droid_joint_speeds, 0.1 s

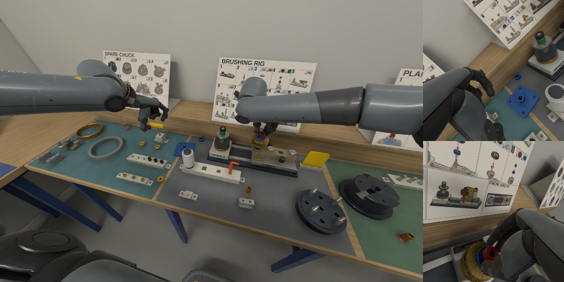R joints 107 39 -101 92 81 -90 126, 639 -64 1028, 0 0 -100, 61 -80 0, 26, tips 17 24 124, 25 67 125, 6 66 125, -13 42 57. L joints 23 129 -21 131 105 -37 28, 500 340 1088, 0 1 -100, -98 18 0, 29, tips 17 -15 108, 27 -77 109, 6 -44 75, -13 -40 67. Torso joints 638. Base. Head 15 42. Camera 131 22 1400, 72 19 -67, 26 -97 0

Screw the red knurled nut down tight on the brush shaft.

[-0.16, 0.72, 0.01, 0.69, -0.77, 1.14, -1.59, 0.61, 0.000, 0.000, 0.000, 0.000, 0.000, 0.000, 0.000, 0.000, 0.000, 0.000, -0.010, 0.031, -0.01, -0.01, 0.00, -0.01, 0.00, 0.00, -0.01, 0.69, 0.000, 0.000, 0.000, 0.000, 0.000, 0.000, 0.000, 0.000, 0.000, 0.000, 0.000, 0.000, 0.000, 0.000, 0.000, 0.00, 0.00, 0.00]
